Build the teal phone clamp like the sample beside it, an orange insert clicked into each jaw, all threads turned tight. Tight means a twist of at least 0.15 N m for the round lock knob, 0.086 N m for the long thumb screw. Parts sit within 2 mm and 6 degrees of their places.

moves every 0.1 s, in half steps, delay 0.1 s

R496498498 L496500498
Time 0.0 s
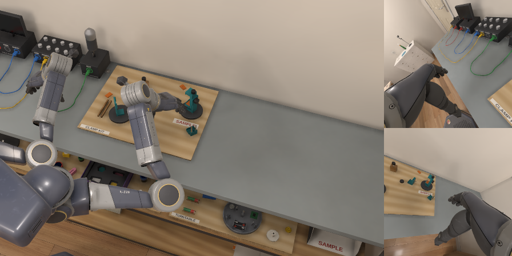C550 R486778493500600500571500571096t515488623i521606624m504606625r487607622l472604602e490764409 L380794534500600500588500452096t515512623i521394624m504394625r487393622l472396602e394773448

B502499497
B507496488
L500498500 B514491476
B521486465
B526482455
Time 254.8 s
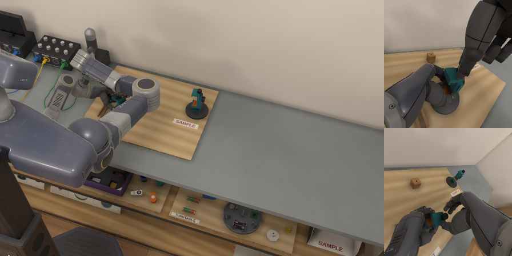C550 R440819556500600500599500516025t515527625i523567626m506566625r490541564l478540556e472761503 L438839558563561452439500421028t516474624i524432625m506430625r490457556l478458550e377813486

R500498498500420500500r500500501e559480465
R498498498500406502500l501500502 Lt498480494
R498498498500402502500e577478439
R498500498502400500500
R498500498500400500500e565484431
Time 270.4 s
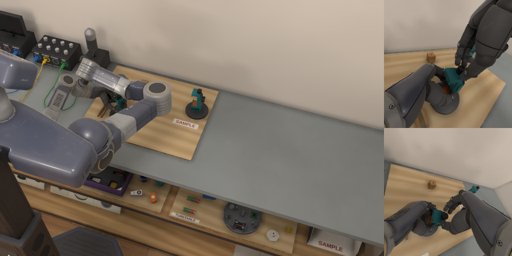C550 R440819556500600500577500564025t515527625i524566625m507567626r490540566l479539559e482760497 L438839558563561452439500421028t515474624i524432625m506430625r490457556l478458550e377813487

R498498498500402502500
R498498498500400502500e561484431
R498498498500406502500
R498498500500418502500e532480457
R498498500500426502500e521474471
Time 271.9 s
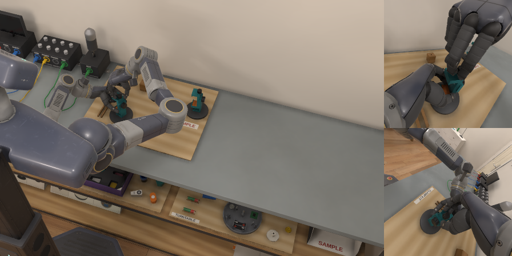C550 R440819556500600500400500505025t515527625i524566625m507567626r490540566l479539559e493766485 L438839558563561452439500421028t515474624i524432625m506430625r490457556l478458550e377813487

R498496500500428500500
R498498498500456498500
R498498498500484498500
hold
R500500498
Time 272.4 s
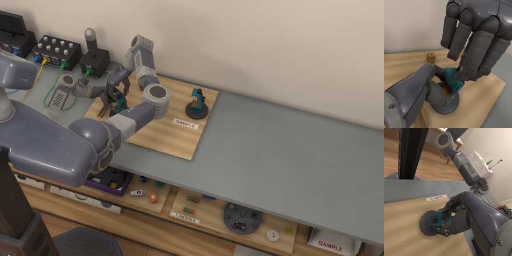C550 R440819556500600499408499461025t515527625i524566625m507567626r490540566l479539559e480764497 L438839558563561452439500421028t515474624i524432625m506430625r490457556l478458550e377813486

hold
hold
Rt500504500i500497500m500496500
Rt500507500i500495500m500494500
Ri500495500m500494500
Rt500506500i500495500m500494500
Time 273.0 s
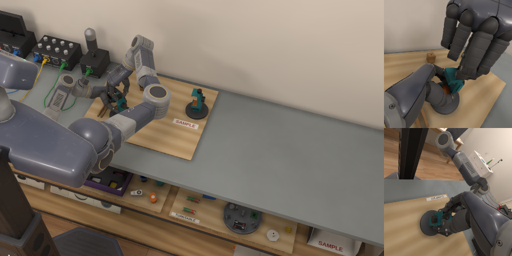C550 R440819556500600499408500461018t515530625i524564625m507563626r490540566l479539559e480764497 L438839558563561452439500421028t515474624i524432625m506430625r490457556l478458550e377813486

Rt500501499i500495500m500499499
Ri500494500
Ri499494500
Rt500507499i499498499m499495499
Rt500512497i499497498m499493498r500500498l500500498
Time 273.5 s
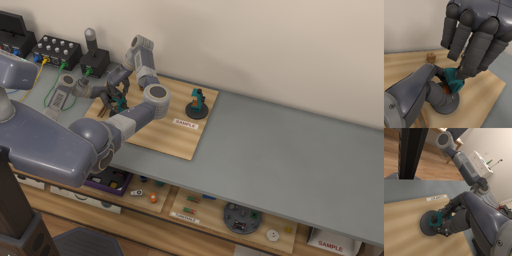C550 R440819556500600499408500461013t515532624i524557626m507562626r490540566l479539559e480764497 L438839558563561452439500421028t515474624i524432625m506430625r490457556l478458550e377813487

Rt501513497i499496498m499493498r500500497l501500497
Rm500493497
Ri499495498r500500497l501501497
Rr500500497
R498498498500522500500l500500498e519498487
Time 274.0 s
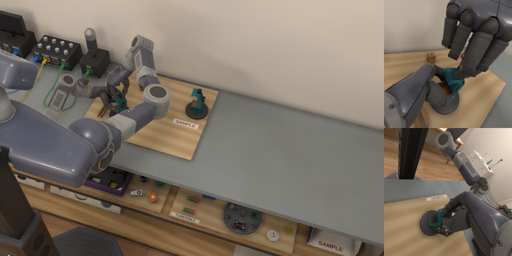C550 R440819556500600499408500461010t516534625i524557625m506561626r491540562l479540556e480764497 L438839558563561452439500421028t515474624i524432625m506430625r490457556l478458550e377813487

R498498498500550500500t500512496r499500497l500500498
R498500498502574500500l500500498
R500500500502590498500i498495498m499492497r500501497l500501498e565510433
R500498500500596500500r500501498l500501498
R500498500500596500500t501514495i498493497m500491496e549486440
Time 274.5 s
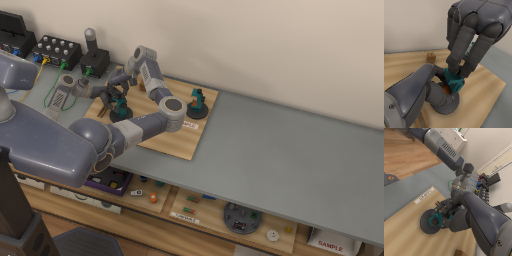C550 R440819556501600500401501512010t516534624i524558625m506562626r490540558l479540553e493765485 L438839558563561452439500421028t515474624i524432625m506430625r490457556l478458550e377813487

R500498500500588500500r500501499l500501499
R500498500500578500500e525456473
R500498500500574500500m499490496r500501499
R502498500502570498500t500514496r499501499e506464496
R502498500500568498500
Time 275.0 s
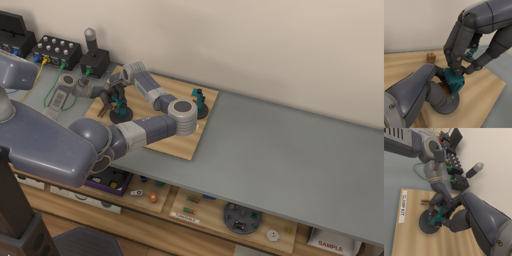C550 R440819556499600499445500584010t516535624i524558625m506562626r490542556l478542551e502757475 L438839558563561452439500421028t515474624i524432625m506430625r490457556l478458550e377813487

R502500500500570500500
R502498500500574498500
R502498500500580498500e472504541
R502498500500590500500
R502498500500598500500e445508566
